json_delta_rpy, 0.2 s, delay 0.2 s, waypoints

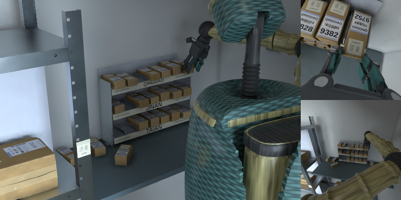R 958 -371 331, 46 9 -89, 18 -98 0, 53. Base. Camera -758 665 910, 85 -40 -35, -43 -90 -1

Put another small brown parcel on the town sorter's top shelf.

{"arm": {"position": {"x": 0.1, "y": 0.1, "z": -0.8}, "rotation": {"roll": 0.0, "pitch": 0.1, "yaw": -0.1}, "grip": 0.56}, "base": {"forward": -0.2, "left": 0.0, "turn_left": 0.0}}
